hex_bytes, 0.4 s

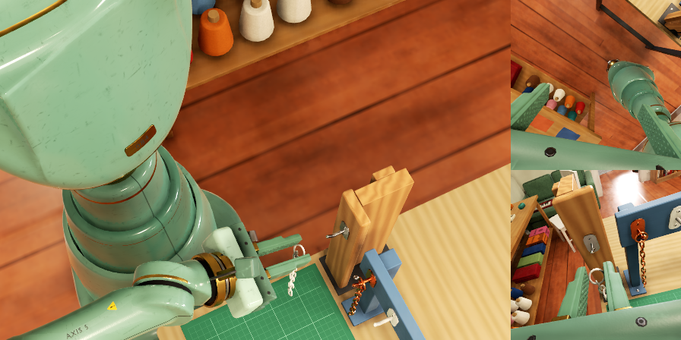R 50 1050 331, 81 43 40, 41 8 -91, 20. L 218 884 720, 0 100 0, -69 0 -72, 110. Base. Camera 1306, -1 92 40, 100 1 0

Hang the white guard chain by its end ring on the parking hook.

8457D48B08058F173FE3F800800800800800800000800800800
